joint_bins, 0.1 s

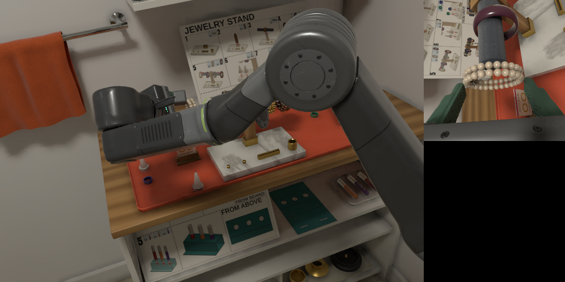R joints -79 47 62 -55 89 -10, 385 532 153, 77 -33 -54, -63 -32 -70, 77. Torso joints 253. Base. Camera -316 321 569, 81 18 -56, 15 -98 -11

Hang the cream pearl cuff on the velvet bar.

129 126 133 127 126 130 160 128 128 128 128
